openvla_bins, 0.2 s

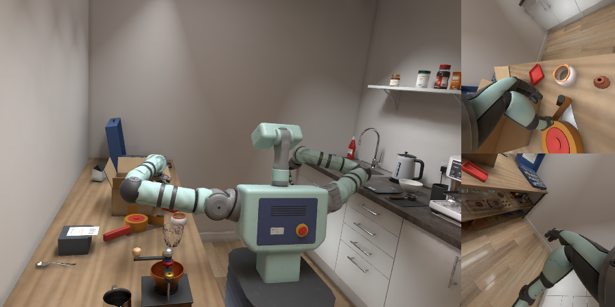R 282 150 1739, -9 97 21, -41 -23 88, 81, tips 13 -31 89, 18 110 90, 4 110 91. L -340 204 1563, -27 95 16, -22 10 -97, 39, tips 13 -13 104, 18 -64 106, 3 -65 105. Base. Camera 733, 9 -97 -21

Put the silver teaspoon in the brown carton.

128 128 128 128 128 128 255 128 128 128 128 128 128 128 128 128 105 127 99 123 124 142 120 128 129 128 128 129 128 128 128 128 128 128 128
